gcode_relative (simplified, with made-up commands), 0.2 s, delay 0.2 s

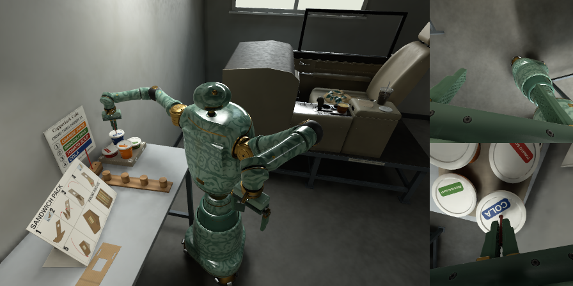R 243 -707 172, 0 -2 -100, 87 -50 1, 6. L 353 448 372, 0 0 -100, 0 -100 0, 110. Base. Camera 837 741 1072, -60 -55 -58, -68 73 1

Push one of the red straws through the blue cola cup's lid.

T1 G91 G1 X0.0 Y0.0 Z0.0 A0.0 B0.0 C0.0 S7.1
